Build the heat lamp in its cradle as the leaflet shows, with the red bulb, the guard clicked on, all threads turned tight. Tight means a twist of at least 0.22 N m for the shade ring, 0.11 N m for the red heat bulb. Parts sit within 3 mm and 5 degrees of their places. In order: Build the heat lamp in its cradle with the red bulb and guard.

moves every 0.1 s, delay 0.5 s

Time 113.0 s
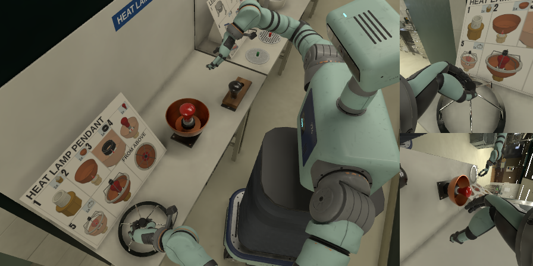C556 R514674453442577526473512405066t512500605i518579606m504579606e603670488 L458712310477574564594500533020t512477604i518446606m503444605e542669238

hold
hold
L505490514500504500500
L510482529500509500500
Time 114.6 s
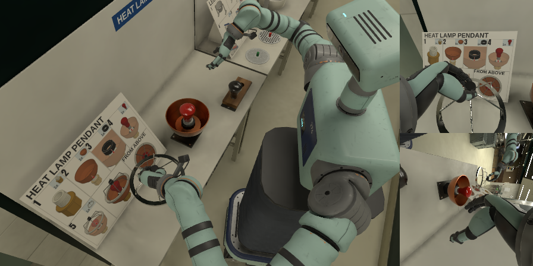C556 R514674453442577526473512405066t512500605i518579606m504579606e603670488 L469682347501574568600500497019t513477604i518446606m503445605e522658250

L515484545501512500500t502484495i499513495
L515490546500512500500
L516495547500512500500
L516498547501512500500
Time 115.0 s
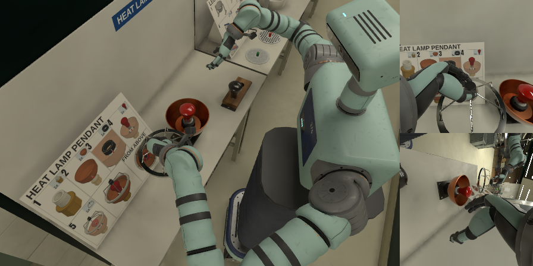C556 R514674453442577526473512405066t512500605i518579606m504579606e603670488 L476672366514574565598500479019t513477604i518446606m503445605e512653263

L516502546501512500500e492507543
L514508543501512501500
L510521529501511501500
L505531514501510500500
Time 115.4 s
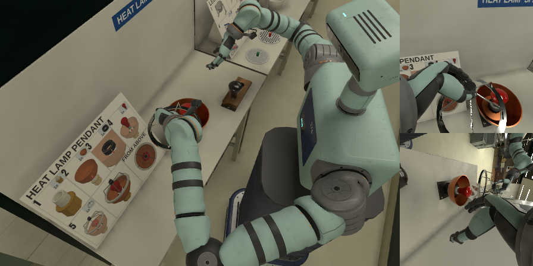C556 R515674453442577526473512405066t512500605i518579606m504579606e603670488 L483667386527574561592499461020t513478604i518446605m503445605e505651280

L502530504501508500500
L500521499501505500500
L501510498
L501502499
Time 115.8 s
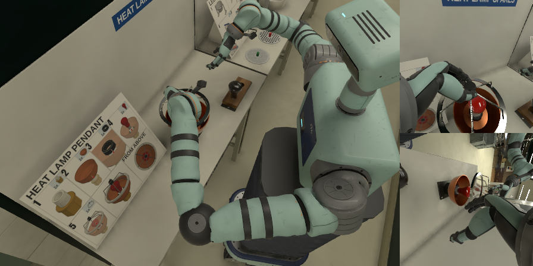C556 R515674453442577526473512405066t512500605i518579606m504579606e603670488 L489670406538574555583500444020t513478604i518446605m503445605e502655297

hold
hold
hold
hold
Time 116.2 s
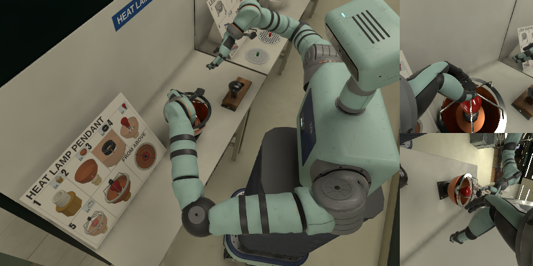C556 R514674453442577526473512405066t512500605i518579606m504579606e603670488 L490682408543574552577500436020t513478604i518446605m503445605e504661298

Lt502483495m501503499
L501498497
hold
hold
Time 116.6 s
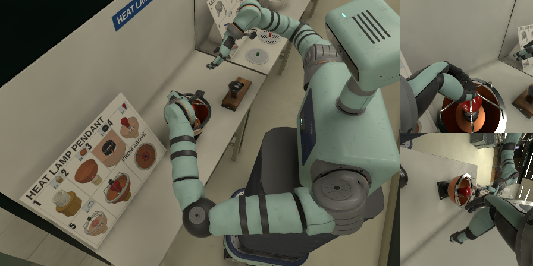C556 R515674453442577526473512405066t512500605i518579606m504579606e603670488 L490682408543574552577500436020t513478604i518446605m503445605e504661298

hold
L501500499
L501502500
L501503499
L501504498
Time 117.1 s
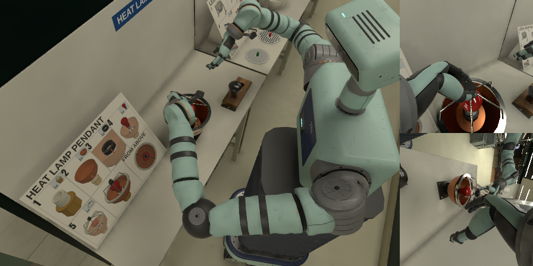C556 R515674453442577526473512405066t512500605i518579606m504579606e603670488 L490682408543574552577500436020t513478604i518446605m504445605e504661298

L501504498
L501503499
L501502499
L501502499
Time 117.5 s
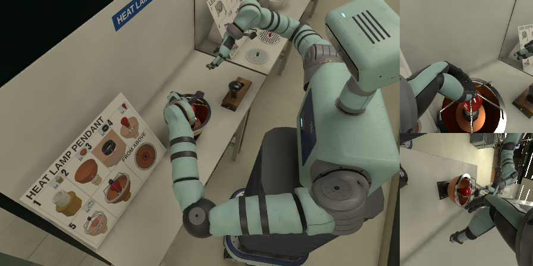C556 R515674453442577526473512405066t512500605i518579606m504579606e603670488 L490683408543574552577500436020t513478604i518446605m504445605e504661298

hold
hold
hold
L501501499t503475491i499518493m500506498
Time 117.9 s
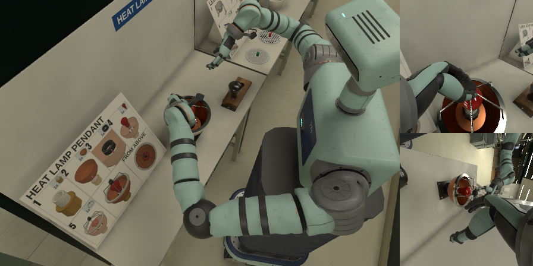C556 R515674453442577526473512405066t512500605i518579606m504579606e603670488 L490685408543574552577500436020t513478604i518446605m504445605e504663298

L501503499t504469487i499522491m500508497
L501504499
L501506499i499523490m500508497
L500508499499500500500
L500510499
L501510499t501469486i497521491m500509497
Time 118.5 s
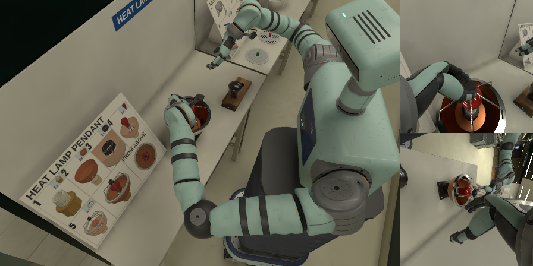C556 R515674453442577526473512405066t512500605i518579606m504579606e603670488 L490686408543574552577500436019t513477604i517446605m504445605e504663298

L501511500
hold
L500508499
L500503499
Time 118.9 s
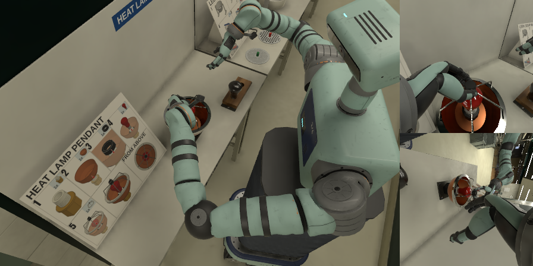C556 R515674453442577526473512405066t512500605i518579606m504579606e603670488 L490687408543574552577501436018t516477604i520446605m504445604e504663298

L500499499
L500496499
L500493499
L501492499
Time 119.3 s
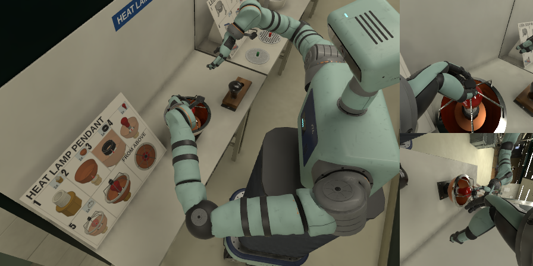C556 R515674453442577526473512405066t512500605i518579606m504579606e603670488 L490688408543574552576501435017t516476604i523447605m504445604e505664298

L501491498
L501491498
Lt505470487i494519492
hold
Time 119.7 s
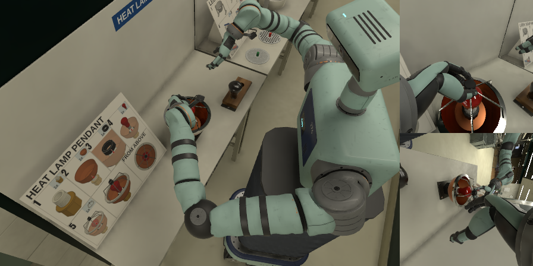C556 R514674453442577526473512405066t512500605i518579606m504579606e603670488 L490687408543574551577499436017t515476604i523448605m503445605e504663298

hold
hold
L501500498
L501503498t504477491i497516494m501508497
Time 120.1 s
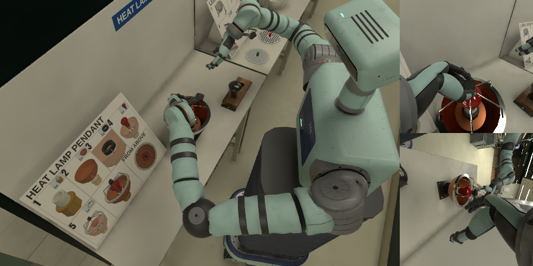C556 R514674453442577526473512405066t512500605i518579606m504579606e603670488 L490685408543574551577499436017t513476604i523448605m503444605e504662298

L501503498t501492498i499505498m500503499
Lt500501500i500499500m500499500
Lt500501500i500499500m500499500
Lt500501500i500498500m500498500
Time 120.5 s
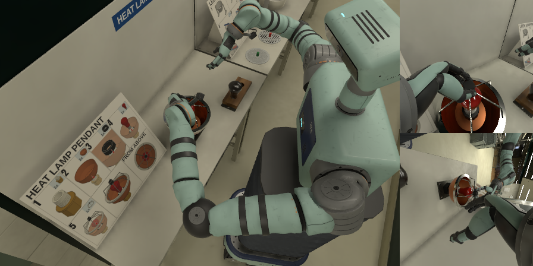C556 R514674453442577526473512405066t512500605i518579606m504579606e603670488 L490686408543574551577500436017t513476604i521447605m502444605e504662298

Lt500501500i500498500m500498500
L500497499t500505500i500493500m500494500
L499489497t499511499i499487499m501490500
L497480493t499513499i498488499m501490500e499493497
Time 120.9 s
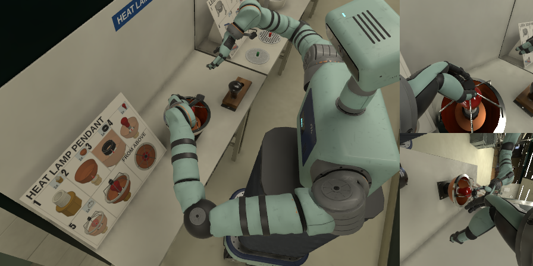C556 R515674453442577526473512405066t512500605i518579606m504579606e603670488 L490686408543574551577500436021t513478604i521446606m502443605e504663298

L492472485t500508500i497493500m501495500
L487467477t500503500
L481469467t500499501
L476473460
